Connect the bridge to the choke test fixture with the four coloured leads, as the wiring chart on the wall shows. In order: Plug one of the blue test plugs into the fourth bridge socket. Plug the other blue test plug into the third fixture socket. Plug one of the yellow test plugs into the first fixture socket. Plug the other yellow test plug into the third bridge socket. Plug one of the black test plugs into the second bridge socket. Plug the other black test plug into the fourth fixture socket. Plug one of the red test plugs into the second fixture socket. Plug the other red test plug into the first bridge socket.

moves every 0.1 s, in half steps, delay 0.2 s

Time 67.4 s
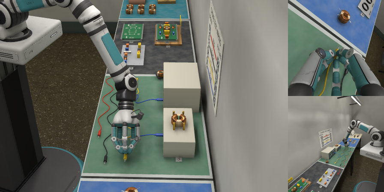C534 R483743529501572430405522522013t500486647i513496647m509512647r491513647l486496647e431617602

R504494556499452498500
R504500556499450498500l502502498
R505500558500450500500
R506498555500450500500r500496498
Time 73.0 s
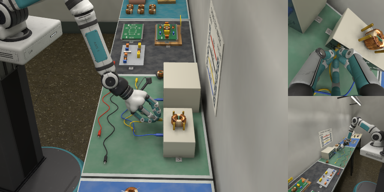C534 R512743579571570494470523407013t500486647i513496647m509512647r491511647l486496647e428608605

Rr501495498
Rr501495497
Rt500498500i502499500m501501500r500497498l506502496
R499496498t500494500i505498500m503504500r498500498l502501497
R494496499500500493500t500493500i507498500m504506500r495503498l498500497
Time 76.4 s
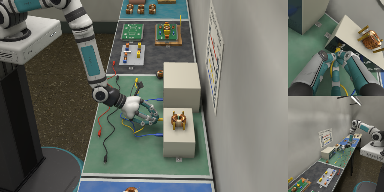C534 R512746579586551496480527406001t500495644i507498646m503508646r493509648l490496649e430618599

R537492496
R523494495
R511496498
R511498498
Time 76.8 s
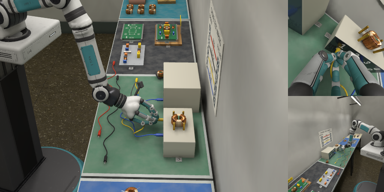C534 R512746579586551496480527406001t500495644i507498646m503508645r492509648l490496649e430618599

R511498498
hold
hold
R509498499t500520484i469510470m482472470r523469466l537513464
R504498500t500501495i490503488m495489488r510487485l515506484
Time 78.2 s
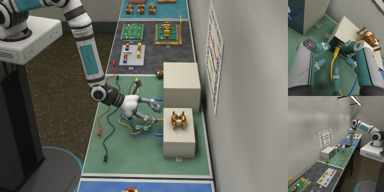C534 R509744579586550496480527406061t500463646i534488646m521529647r475535645l465489646e428615599

R449452532499484517500r501497501
R461470569498466515500r504494501
R474492606500448512500r505494500
R483506624499438510500
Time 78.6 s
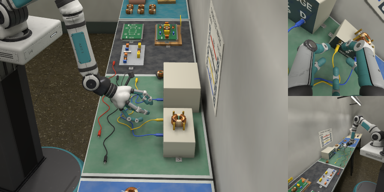C534 R500734583582557501483526405061t500464646i534488646m521529647r474536646l466489646e421602601

R485510627498436508500
R484510630497436507500
R485510632497436507500
R487508631496434505500r500499500
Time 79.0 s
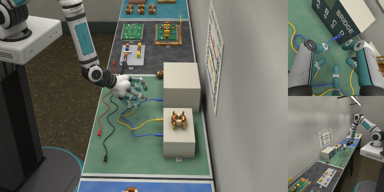C534 R495735608570563532522524405057t500464646i534488646m521529647r479530646l466489646e421599606

R487508631496434505500
R485510632496436505500
R485510632496436505500
R488514628495438503500
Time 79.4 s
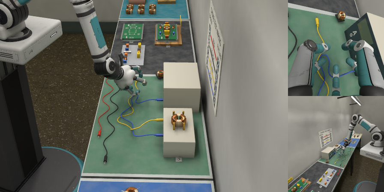C534 R492737637546568558562523425056t500464646i534488646m521529647r479529646l466489646e427600616

R488518613494444501500
R490530575496462500500
R495536534500482500500
R496524509
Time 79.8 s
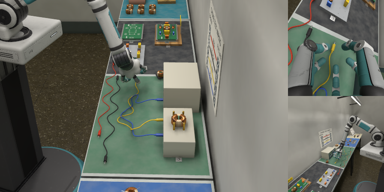C534 R488741665514571568588522459056t500464646i534488646m521529647r479529646l466489646e434604630

hold
R497498499
hold
R499500498t500501500i499501500m499499500r501499500l501501500
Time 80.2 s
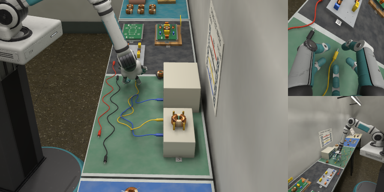C534 R488746669509572569591522466056t500464646i534488646m521529647r479529646l466489646e438609632

R504506500500498500500t500505500i496502500m497496500r503496500l504502500
R507512500500496500500t500508500i493503500m495493500r505494500l508503500
R508514502499494498500t500510500i491503500m494491500r506492500l510503500
R510514501499494498500t500510500i489503500m494491500r507491500l511503500
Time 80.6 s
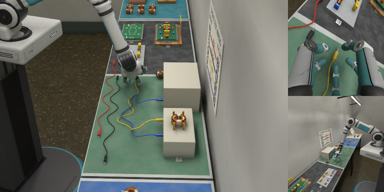C534 R488747670508572569592522466053t500466646i533489646m520528647r480528646l467489646e438610632

R507518500t500511500i489503500m493490500r507491500l511503500
R502518499t500511500i489504500m493491500r507491500l511504500
R499512498t500505500i495502500m497495500r503495500l505502500
R497506499t500504500i495502500m497496500r503496500l505502500
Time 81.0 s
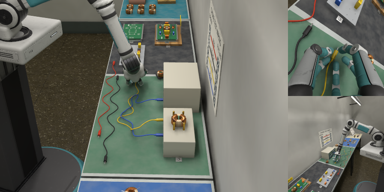C534 R490751670506572569593522470028t500479647i522493647m513518647r487518647l479493647e441615632

R497504499t500502499i496501498m497496498r502496498l504501498
Rt500503498i496501497m497496497r502496497l505502497
R497502499t500501500i499500500m500500499r500499500l501501500
R497502499t500499501m501501501r499499501
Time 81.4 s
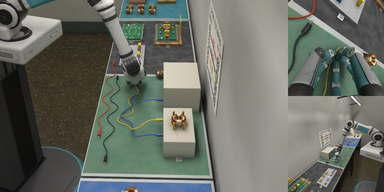C534 R491753670506572569593521470013t500486646i515495646m508512647r492513647l486495647e441617632

R497502499t500499501
Rr498499501l499502501
Ri499500500
R498498501r497499501l498503501
R498484501r496499501
R497464499
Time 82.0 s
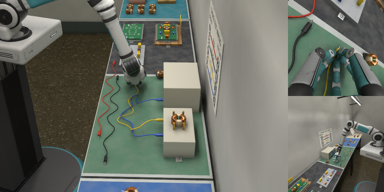C534 R491754670506572569593521470012t500486646i514495646m509511647r494512646l488494646e442617632

R497448492500508500500
R498442482502518499500
R499454468502532499500l501503499
R500470458502546499500r499497499l501503498
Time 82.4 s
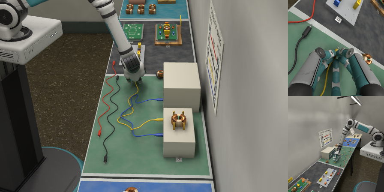C534 R491747670508572569592521467013t500486646i513495646m509511647r491512648l485495648e439611632

R500486451502556499500
R501496448502560499500r500497498l502502498
R501500445502560499500r500497498
R501498445502560499500l503502498
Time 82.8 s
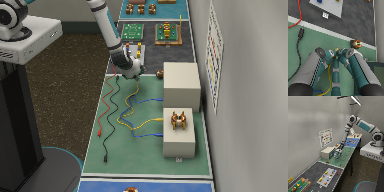C534 R492740661530571564577521440013t500486647i513495646m509511647r491512648l485496647e433602629

R499498446502562499500
R501500445501562497500r500497499l503503499
R502500447499562498500
R503500448499562498500r500496499
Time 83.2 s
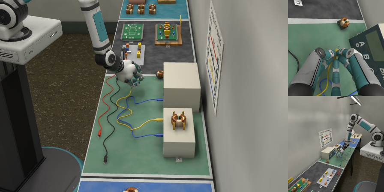C534 R493740649555570545543522412013t500486647i513495646m509511647r491512647l486495646e430599627

R506500449501560497500
R514500451501558497500
R531506459499548498500
R546510471499534498500
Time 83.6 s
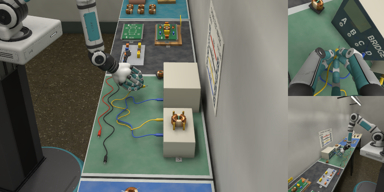C534 R495741637570569516500522403013t500486647i513495646m509511647r492512647l486495647e430598630

R549510484499518498500
R541508494l503503498
R522504498
R507498500
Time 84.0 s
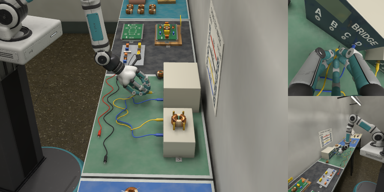C534 R503743629572569497475522406012t500486647i513495646m509511647r492512647l486495647e433601634

Rl502504498
Rr499496498
hold
hold
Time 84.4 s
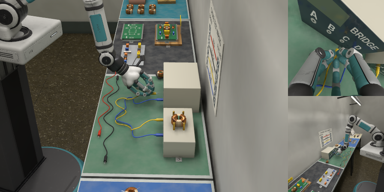C534 R506744629573569496475522406012t500486647i513495646m509511647r492512647l487495647e434602634

hold
R505496497500502504500
R514494496501502509500
R518494498503502508500r499495499
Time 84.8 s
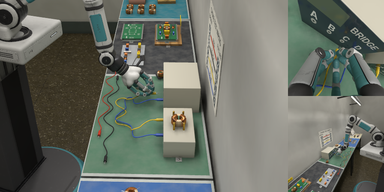C534 R506744629573569497475522406012t500486647i513495646m509511647r492512646l487495646e434602635

R515494498501502506500
R513496499
R511496498
R509498499
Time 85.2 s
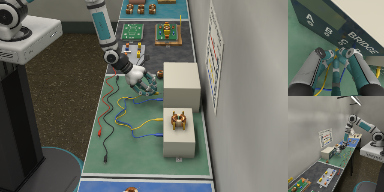C534 R510743629568573496472521406012t500486647i513495646m509511647r492511647l487495646e433602635

R509498499
R504498500
Rl503505499
R501498497
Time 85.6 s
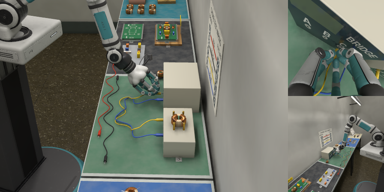C534 R512743629568573496472521406012t500486647i513495646m509511647r492511647l486495647e434602635

hold
hold
Rl504504497
hold
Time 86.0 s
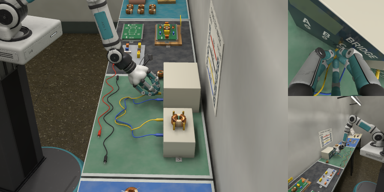C534 R513743629568573496472521406013t500486647i513495646m509511647r491512647l486496648e434602635

R503496498
R508496497r501495497l505504497
R511496498
R511498498
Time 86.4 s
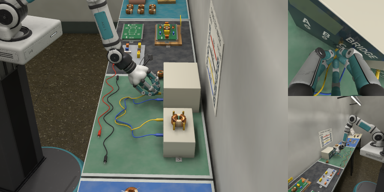C534 R513743629568573496472521406013t500486647i513495646m509511647r491512647l486496647e434602635

hold
R506496499l506503497
Rr502494497
Rl507502496
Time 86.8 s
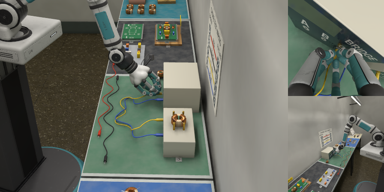C534 R514744629567574496471521406013t500486647i513495646m509511647r491512647l485497647e434603635

Rt500498500i502500500m501502500r501495497l505501496
R499496498500500496500t500495500i505499500m503505500r499499497l501500496
R494496499500500493500t500493500i507498500m504506500r497501498l498499497
R492498498500500486500r497503499l497500498
R490500499499498479500r496503500l496499500
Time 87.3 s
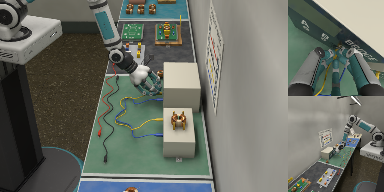C534 R514743629568573496472521406016t500484646i515495646m510513647r491512646l485495646e434603635

R490504499499498475500r498504501l496499502
R493506500500498474500r499503502l496498503
R492510498500498477500r500502502
R490512499499500479500
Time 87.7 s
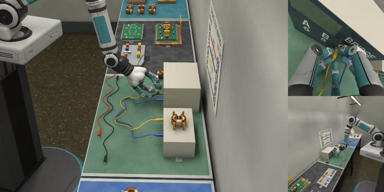C534 R513743629577563496476524406026t500479647i520494646m513517647r487515645l482495644e436606634

R492512498499500487500
R494508499499500491500
hold
R497500499
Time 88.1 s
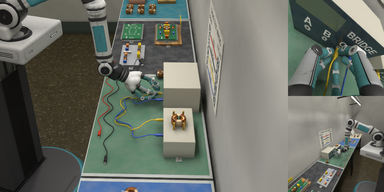C534 R512746629586552496480527406027t500479647i520493646m513517647r487517647l479493647e440613633

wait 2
R497498499t500502500i499500500m499498500r502499500l502501500
Rt500505500i496501500m497496500r504496500l505502500
Rm497496500
R497498499t500505500i496502500m497496500r503495500l505502500
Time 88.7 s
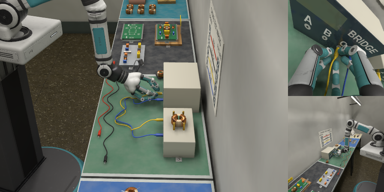C534 R512747629587550496480527406027t500479647i520493646m513517647r487517647l480493647e441615633

Rt500505500i495502500m497496500r503495500l505502500
Rt500505500m497495500r503495500l505502500
Rt500505500i495501500m496495500r504495500l506502500
Rt500505500i495501500m496495499r504495499l506502499
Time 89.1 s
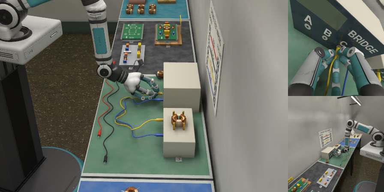C534 R512747629587550496480527406014t500485647i516495647m509512647r491512647l485495647e441615633

R502496499t500500499i495502500m499499499r501499499l507502499
R506494499t500500499i494502499l503501498
R513492499t500502499i494502500m498497498r502497498l504501498
R518492498t500514493i483505488m489484489r512483488l519506488
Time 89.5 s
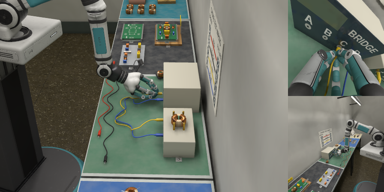C534 R512747629586550496480527406008t500488648i512496648m507510648r493510648l488496648e441615633

R525492499t500524484i470510474m481473475r521472474l533510474
R531494497t500530477i463512461m477466463r526465461l541512461
R533492496i465511464
R534490498i465511465m478468465r525466462
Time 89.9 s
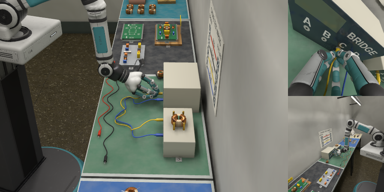C534 R514746629586551496480527406004t500491646i508498646m505508646r493509647l489497648e440614633

R536490497
R534492498
R520494497
R508496497
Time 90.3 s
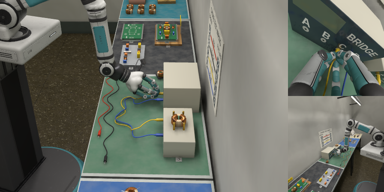C534 R514746629585552496480527406003t500492646i507498646m503508646r493509647l489497648e440614633

R506496499
hold
hold
R504496500t500527479i465510466m479468466r524466463l539514463
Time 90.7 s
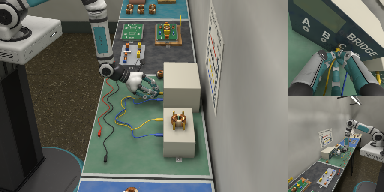C534 R514746629586551496480527406003t500492646i508498646m504508646r494509647l490496647e441614633

R502496499t500515487i477507478m487479478r517477476l527510476
R500496500t500491498i504498495m503501495r500500493l500501493
R497496499t500476502i524492501m516519501r487518499l479494499
Rt500478502i528491503m518523503r484521501l475493501
R493494500t500480502i522493504r486519503l477493502
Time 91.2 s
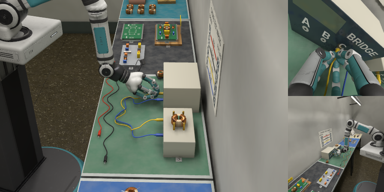C534 R514746629586550496480527406009t500487644i510497643m506509643r493511644l488496645e441615633

R490488499t500491500i510497501m506509501r494508501l490497501
R481478500t500496500m501502500
R472468501499498503500l501500500
R467462499499498506500t500501500
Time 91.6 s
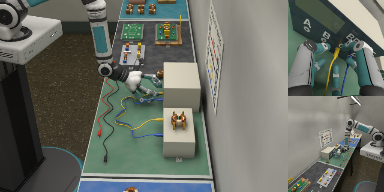C534 R513744629587550496480527406057t500464646i534489647m522530647r479530646l465489646e440613633

R457454503499496510500
R446454512501488516500
R439468531501470516500
R436486549498450513500
